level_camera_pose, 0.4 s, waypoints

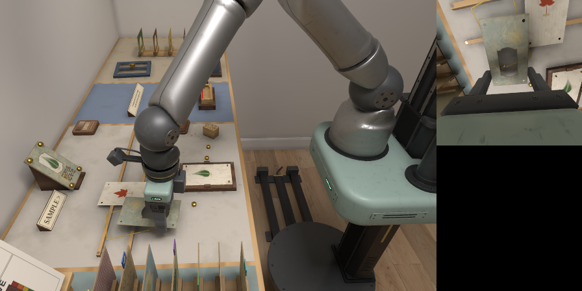R -110 529 432, -4 100 3, 4 -3 100, 76. Base. Camera 574, 1 63 78, 100 -1 0
R472632358496600503504497600076 B500500500

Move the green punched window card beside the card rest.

R462631373499600502556499583075
